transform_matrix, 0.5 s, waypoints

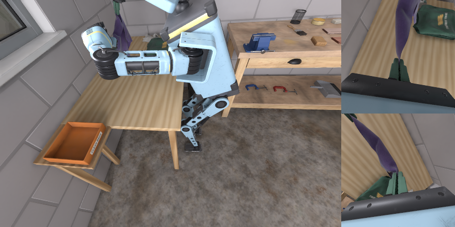R 570 -270 1199, 29 -4 -96, 90 -34 29, 3. L 568 -51 1054, 12 -65 -75, -99 -4 -12, 2. Base. Camera 49 820 1481, 14 -62 -77, -99 -12 -8
right matrix: 0.338 0.896 0.290 0.570 0.939 -0.341 -0.042 -0.270 0.061 0.286 -0.956 1.199; gripper: 0.003
left matrix: -0.047 -0.992 0.119 0.568 -0.757 -0.043 -0.652 -0.051 0.651 -0.121 -0.749 1.054; gripper: 0.002
base: 0.000 0.000 0.000

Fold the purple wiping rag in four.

right matrix: 0.172 0.945 0.277 0.566 0.985 -0.174 -0.019 -0.287 0.031 0.276 -0.961 1.176; gripper: 0.006
left matrix: -0.057 -0.980 0.190 0.563 -0.911 -0.026 -0.411 -0.043 0.407 -0.197 -0.892 1.100; gripper: 0.000
